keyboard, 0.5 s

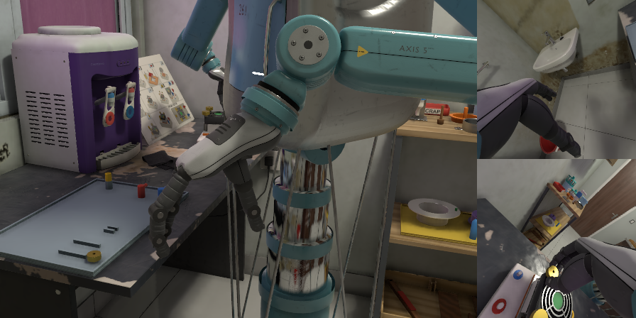R -23 321 1565, 0 100 0, 96 0 -27, 17, tips 14 31 124, 24 64 125, 7 62 124. L -27 242 482, 0 100 0, 90 0 43, 96, tips 15 12 123, 21 -106 124, 4 -106 125. Base. Camera 1163, 1 31 95, 100 -2 0

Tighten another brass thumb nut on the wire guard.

R> a1 r1 e21 x15
